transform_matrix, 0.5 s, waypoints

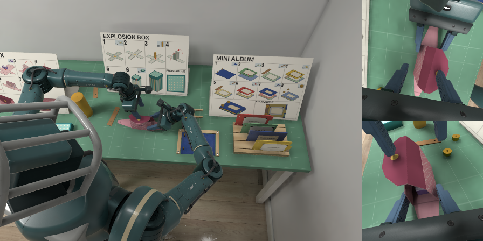R 484 42 32, -23 76 -61, 96 29 0, 53. L 479 86 114, 10 -14 -99, -95 -30 -5, 56. Base. Camera -4 -377 1056, 46 24 -85, 43 -90 -3
right matrix: -0.179 0.956 -0.234 0.484 0.580 0.295 0.759 0.042 0.795 0.000 -0.607 0.032; gripper: 0.053
left matrix: 0.284 -0.954 0.095 0.479 -0.945 -0.296 -0.138 0.086 0.160 -0.051 -0.986 0.114; gripper: 0.056
base: 0.000 0.000 0.000

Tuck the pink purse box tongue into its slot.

left matrix: 0.271 -0.958 0.094 0.470 -0.949 -0.282 -0.139 0.092 0.160 -0.051 -0.986 0.102; gripper: 0.049
